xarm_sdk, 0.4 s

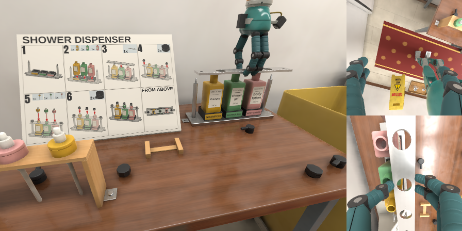R 515 -441 177, 1 0 -100, -96 27 -1, 35, tips 0 -26 145, 12 26 147, -12 26 147. L 343 380 352, 0 0 -100, 0 -100 0, 126, tips 0 75 145, 12 -74 147, -12 -74 147. Base. Head -27 27. Camera 190 -42 265, 79 -40 -45, -45 -89 0
right.set_servo_cartesian([515.2, -440.8, 177.5, -179.5, 0.4, -105.6])
right.set_gripper_position(237)
right.move_thumb(0.0, -26.5, 145.5)
right.move_index(11.5, 25.8, 146.6)
right.move_middle(-11.5, 25.7, 146.7)
left.set_servo_cartesian([343.2, 379.6, 351.9, 179.9, 0.0, 0.0])
left.set_gripper_position(850)
left.move_thumb(0.0, 75.1, 145.4)
left.move_index(11.5, -74.1, 146.5)
left.move_middle(-11.5, -74.1, 146.5)
base.move(0.0, 0.0, 0.0)
head.move(-27.0, 27.0)

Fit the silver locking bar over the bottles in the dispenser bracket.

right.set_servo_cartesian([545.2, -447.7, 172.7, -179.5, 0.3, -105.6])
right.set_gripper_position(139)
right.move_thumb(0.0, -14.6, 142.3)
right.move_index(11.5, 16.3, 144.4)
right.move_middle(-11.5, 16.1, 144.5)
left.set_servo_cartesian([343.3, 379.7, 351.7, 179.9, 0.0, 0.0])
